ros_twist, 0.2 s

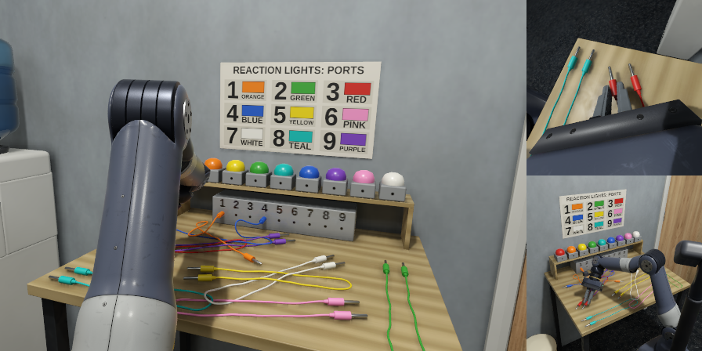R 444 285 854, -38 56 -74, 83 56 0, 13. Base. Camera -175 -219 1175, 94 28 -20, 29 -96 3

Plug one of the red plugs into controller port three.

twist: {linear: {x: 0.033, y: -0.069, z: 0.081}, angular: {x: -0.01, y: 0.00, z: -0.60}}
gripper: {position: 0.000}
cmd_vel: {linear: {x: 0.000, y: 0.000}, angular: {z: 0.00}}
